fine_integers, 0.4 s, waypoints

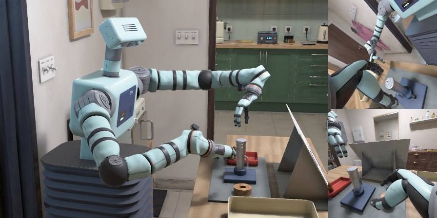R 506 -95 143, -3 77 -64, 100 8 5, 25, tips 13 13 104, 12 65 105, 5 37 62. L 542 96 223, -2 -11 -99, 33 94 -11, 70, tips 13 2 104, 18 -81 105, 3 -81 105. Camera 726 -1706 729, -26 93 -24, 96 26 -1
50584,-9534,14252,-16091,-17918,-8053,2519,1309,1325,10432,1249,6546,10526,507,3662,6201,54189,9554,22292,-5300,-30888,1797,7025,1256,205,10429,1788,-8059,10520,338,-8100,10496

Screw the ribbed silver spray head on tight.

50563,-9393,14281,-16091,-17922,-8055,2546,1318,1396,10433,1252,6597,10521,478,3676,6138,53250,17290,24162,-2526,-30752,5044,7001,1292,157,10428,1837,-8098,10518,329,-8139,10499
